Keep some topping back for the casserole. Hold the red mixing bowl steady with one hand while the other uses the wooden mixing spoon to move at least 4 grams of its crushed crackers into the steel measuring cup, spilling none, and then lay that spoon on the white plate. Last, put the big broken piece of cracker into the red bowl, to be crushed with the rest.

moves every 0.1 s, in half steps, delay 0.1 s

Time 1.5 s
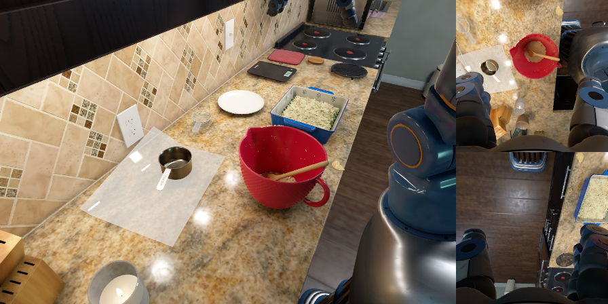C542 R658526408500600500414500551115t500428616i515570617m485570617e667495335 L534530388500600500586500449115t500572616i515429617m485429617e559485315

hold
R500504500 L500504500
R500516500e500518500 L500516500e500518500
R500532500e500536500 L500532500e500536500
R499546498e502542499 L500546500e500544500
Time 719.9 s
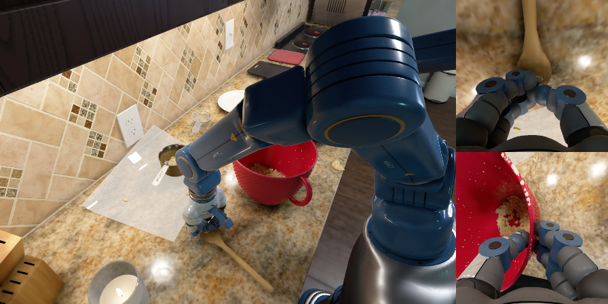C542 R543609396449586494555538574001t500487616i515511620m485512620e619536345 L482638342500600500428500430000t500505608i516496609m484495610e525530308

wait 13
Lt500500499i499499500m501500498
Lt500507500i499491502m501494500
Lt500513501i499490500m501492498
Li499487500m501488500
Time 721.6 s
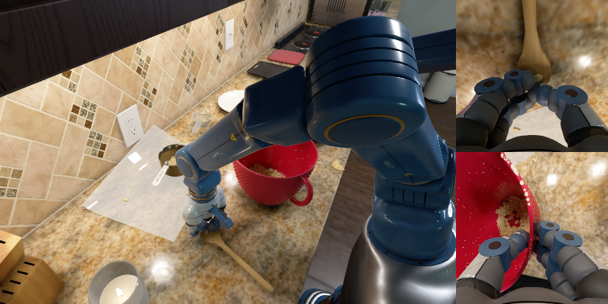C542 R543609396449586494555538574001t500487616i515511620m485512620e619536345 L482638342500600500428500430000t500508607i516493610m484493610e525530308

Lt500510501i499490500m500489500
Lt500506500
hold
Lm500498500
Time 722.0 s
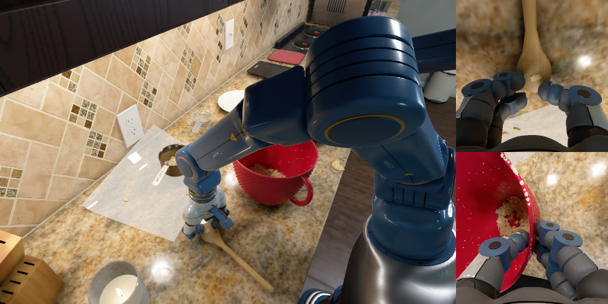C542 R543609396449586494555538574001t500487616i515511620m485512620e619536345 L482638342500600500428500430015t500519608i515482609m485482609e525530308

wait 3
L500498500
L496488505498500501500
L493474513
Ri501497499m499497499 L483474534
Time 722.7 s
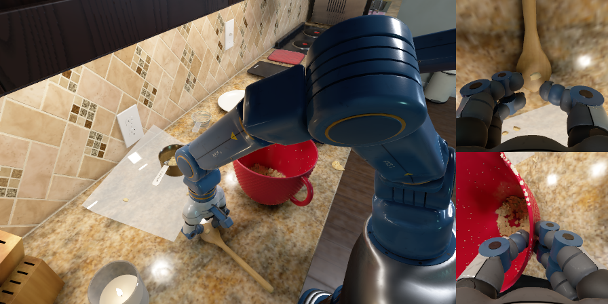C542 R543609396449586494555538574001t500487616i515511620m485512620e619536345 L481637343500600500428500430017t500520608i515481610m485481609e525529308

L473486556500498500500
L465494573500496500500
L462496575500496500500
L464496574500496500500e464526545
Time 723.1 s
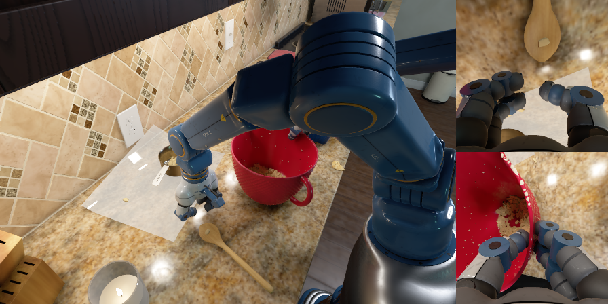C542 R543609396449586494555538574001t500487617i515511620m485512621e619536345 L476633354500600500429499429017t500520608i515481610m485481609e522531314

L466496570500496500500e469526545
L471496558e474524535
L479498542500498500500
L490498523
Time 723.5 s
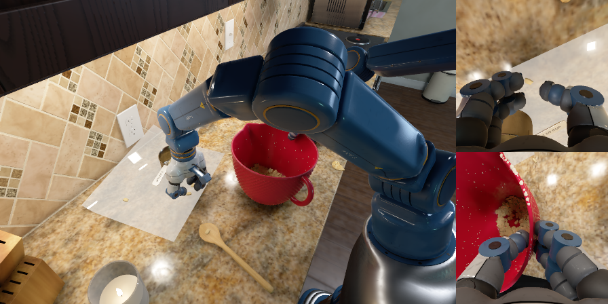C542 R543609396449586494555538574001t500487617i515511620m485512621e619536345 L468633369500600499431500428017t500520608i515481610m485481609e515536323

hold
L500500500
hold
hold
L499500498500494500500
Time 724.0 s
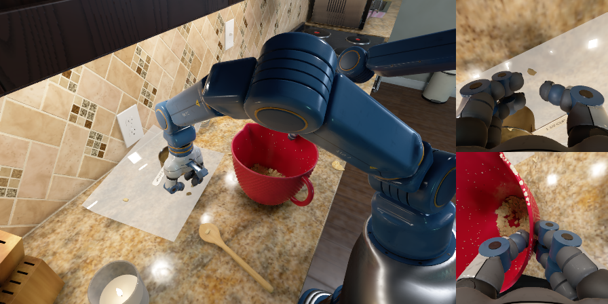C542 R543609396449586494555538574001t500487617i515511620m485512621e619536345 L467632372500600499432500427017t500520608i515481610m485481609e513538325

L500500497500486500500
L502502496500476500500
L501502494500468500500
L501502494501464502500
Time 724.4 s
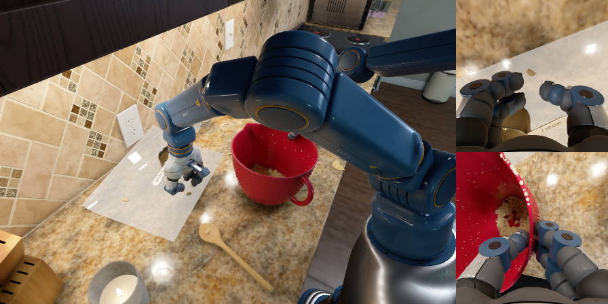C542 R543609396449586494555538574001t500487617i515511620m485512621e619536345 L467633371500600499440500420017t500520608i515481610m485481609e514537325

L499504493501462502500
Ri499497498m500496498 L499504493500462500500
L501504494500464500500
L499506496500464500500
